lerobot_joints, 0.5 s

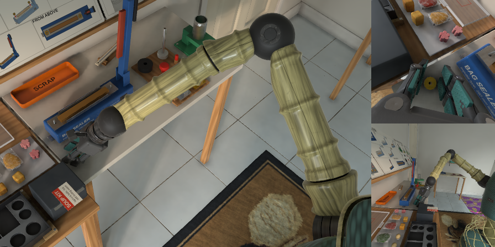R joints 128 30 36 104 92 23 41, 855 -109 36, 50 29 -82, 51 -86 0, 34. Torso joints 453. Base. Camera 307 359 1172, 22 -55 -81, -86 -50 10
{"j1.pos": 128.0, "j2.pos": 29.7, "j3.pos": 36.1, "j4.pos": 104.4, "j5.pos": 91.7, "j6.pos": 23.4, "j7.pos": 41.5, "grip.pos": 30, "t1.pos": 453.3, "forward.pos": 0.0, "left.pos": 0.0, "turn_left.pos": 0.0}

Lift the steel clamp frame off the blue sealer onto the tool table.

{"j1.pos": 130.6, "j2.pos": 31.6, "j3.pos": 37.9, "j4.pos": 105.3, "j5.pos": 96.5, "j6.pos": 26.8, "j7.pos": 36.9, "grip.pos": 30, "t1.pos": 453.3, "forward.pos": 0.0, "left.pos": 0.0, "turn_left.pos": 0.0}
